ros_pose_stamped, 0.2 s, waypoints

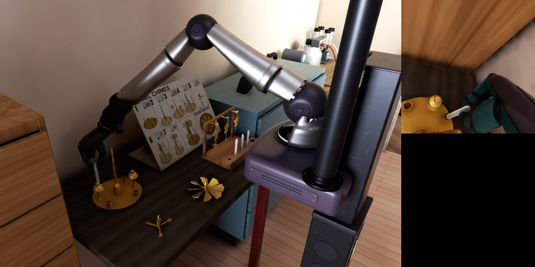R 633 307 110, -1 2 -100, 50 87 1, 2, tips 15 33 124, 16 53 126, 6 46 63, -11 42 56, -22 42 51. Base. Camera -196 796 740, 53 -69 -49, -79 -62 2
pose: {position: {x: 0.6326, y: 0.3073, z: 0.1102}, orientation: {x: -0.259, y: -0.966, z: -0.008, w: 0.006}}
gripper: {position: 0.0016}
thumb: {thumb_x: 0.0153, thumb_y: 0.0329, thumb_z: 0.1241}
index: {index_x: 0.0163, index_y: 0.0535, index_z: 0.1258}
middle: {middle_x: 0.0061, middle_y: 0.0455, middle_z: 0.0627}
ring: {ring_x: -0.0105, ring_y: 0.0424, ring_z: 0.0558}
little: {little_x: -0.0220, little_y: 0.0419, little_z: 0.0508}
base: {forward: 0.0000, left: 0.0000, turn_left: 0.000}

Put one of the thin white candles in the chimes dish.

pose: {position: {x: 0.6325, y: 0.3074, z: 0.1037}, orientation: {x: -0.259, y: -0.966, z: -0.008, w: 0.005}}
gripper: {position: 0.0000}
thumb: {thumb_x: 0.0169, thumb_y: 0.0442, thumb_z: 0.1208}
index: {index_x: 0.0187, index_y: 0.0415, index_z: 0.1210}
middle: {middle_x: 0.0061, middle_y: 0.0446, middle_z: 0.0632}
ring: {ring_x: -0.0108, ring_y: 0.0426, ring_z: 0.0556}
little: {little_x: -0.0216, little_y: 0.0419, little_z: 0.0507}
base: {forward: -0.0001, left: -0.0001, turn_left: 0.000}
